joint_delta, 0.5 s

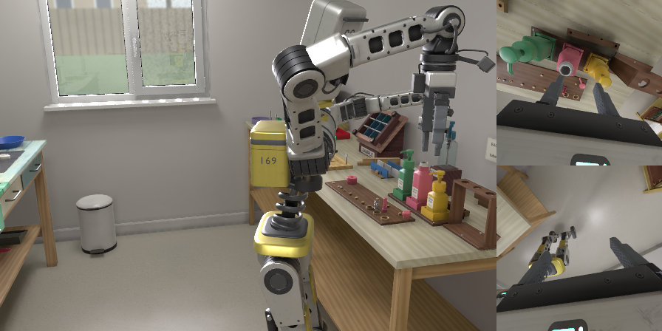R joints 9 136 17 97 141 -105 18, 302 -354 1331, 0 0 -100, 0 -100 0, 110. L joints 91 66 -77 83 -91 103 -135, 464 426 1094, 0 0 -100, 48 -88 0, 56. Torso joints 478. Base. Camera 105 -1325 1534, -18 94 -28, 98 18 -1

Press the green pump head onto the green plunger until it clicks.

R500500500501500500501500 L424422480514474414588500 B500500500
